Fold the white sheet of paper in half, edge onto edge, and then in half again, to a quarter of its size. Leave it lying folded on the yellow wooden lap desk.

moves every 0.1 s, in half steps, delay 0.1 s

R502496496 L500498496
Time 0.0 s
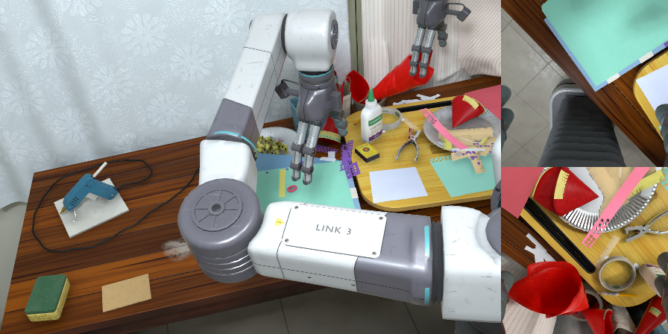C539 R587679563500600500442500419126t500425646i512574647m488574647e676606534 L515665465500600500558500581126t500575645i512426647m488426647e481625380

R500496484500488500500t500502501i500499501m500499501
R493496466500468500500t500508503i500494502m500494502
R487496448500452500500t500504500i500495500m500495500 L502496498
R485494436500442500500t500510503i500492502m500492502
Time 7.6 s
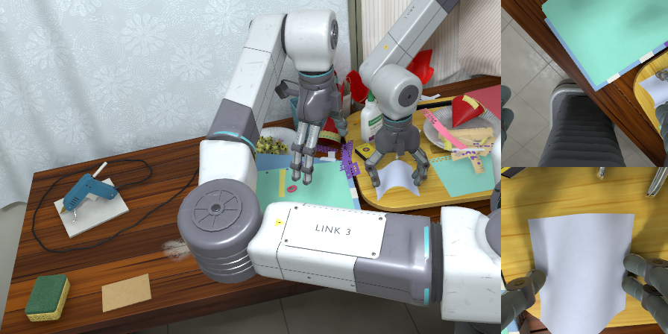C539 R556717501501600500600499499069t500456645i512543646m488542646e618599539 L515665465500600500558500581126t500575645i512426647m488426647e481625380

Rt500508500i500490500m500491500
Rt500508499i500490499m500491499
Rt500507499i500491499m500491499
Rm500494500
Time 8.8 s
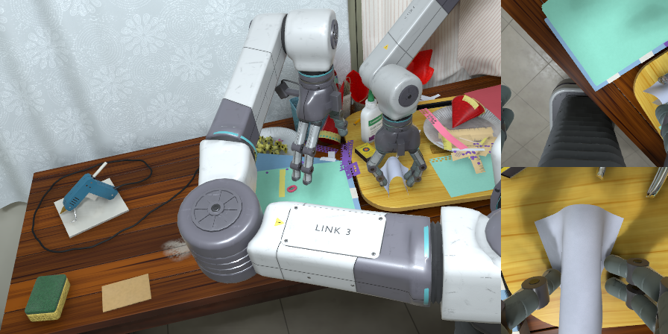C539 R556717501500600500600500499035t500472644i512524645m488525646e618599539 L515665465500600500558500581126t500575645i512426647m488426647e481625380

Rt500506499i500495499m500494499
Rt500505499i500495500m500495500
Rt500504500i500495500m500496500
Rt500504500i500496500m500496500
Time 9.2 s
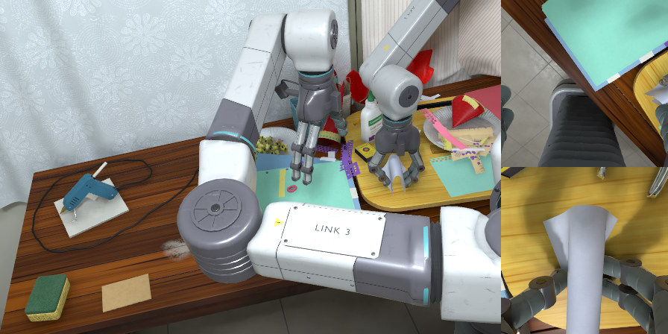C539 R556718501500600500600500499023t500479643i512519645m488518645e618599539 L515665465500600500558500581126t500575645i512426647m488426647e481625380

Rt500504500i500496500m500496500
Rt500504500i500496500m500496500
Ri500496500m500496500
Rt500503500i500496500m500496500
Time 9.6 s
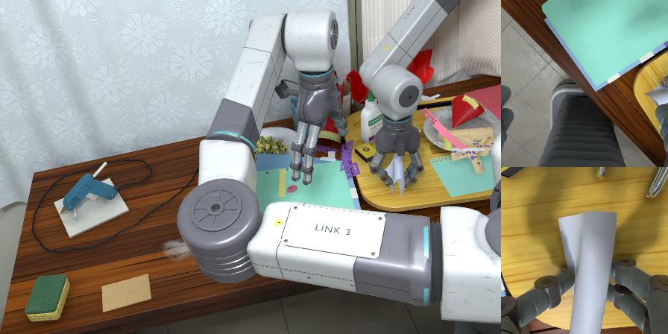C539 R556718501500600500600500499014t500483643i512514645m488514645e618599539 L515665465500600500558500581126t500575645i512426647m488426647e481625380

Rt500503499i500496499
R502494498t500499501i500502501m500502501
R500490498t500484503i500517503m500518503
R500490498t500470503i500532503m500532502
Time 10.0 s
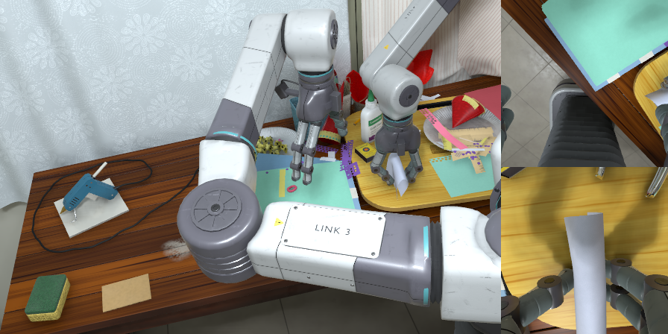C539 R556717501500600500600500499011t500484644i512513645m488513645e618599539 L515665465500600500558500581126t500575645i512426647m488426647e481625380

Rt500469501i500532501m500532501
R502490498i500522499m500522499
R500478498t500491499
R500474498
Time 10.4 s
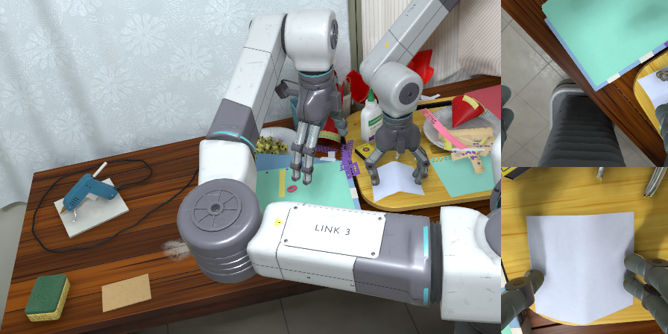C539 R556715501500600500600500499076t500452646i512546647m488546647e619599539 L515665465500600500558500581126t500575645i512426647m488426647e481625380

R502478498
R502486498
hold
hold
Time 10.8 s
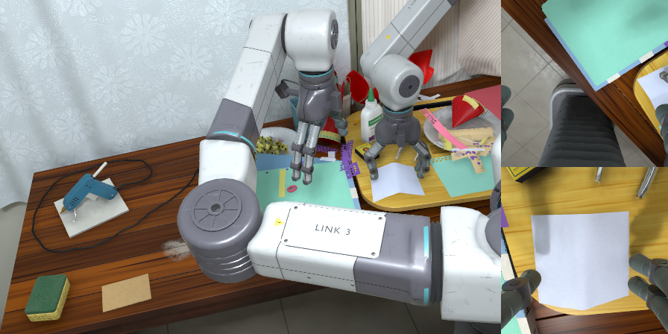C539 R556712501500600500600500499080t500451645i512548647m488548647e621597539 L515665465500600500558500581126t500575645i512426647m488426647e481625380

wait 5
R498510500500502500500t500503500i500497500m500497500
R494522502500504500500t500504500i500498500m500498500
R496522502t500507500i500496500m500495500
R498514500t500499500i500499500m500499500
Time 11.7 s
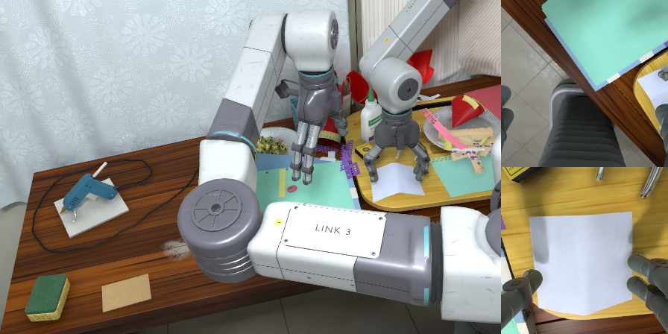C539 R555714501500600500600500498076t500453645i512547647m488547647e619598539 L515665465500600500558500581126t500575645i512426647m488426647e481625380

Rt500502500i500497500m500497500
Rt500498500i500499500m500499500
Rt500502500i500498500m500497500
Rt500503500i500498500
